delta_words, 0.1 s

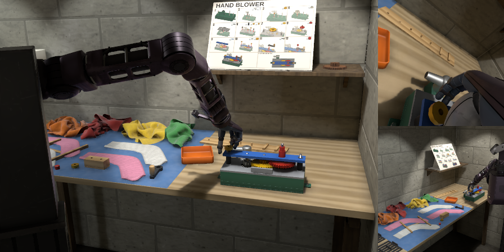R 119 465 1251, 0 100 0, 68 -1 74, 53, tips 17 0 104, 20 66 105, 5 66 105, -8 34 56, -18 33 50. Base. Camera 579, -1 29 96, 100 4 0

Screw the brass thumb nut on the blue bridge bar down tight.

R left 1 down 1 tipaway 0 close 9t495511500i500500500m500500500l500500500 B500500500
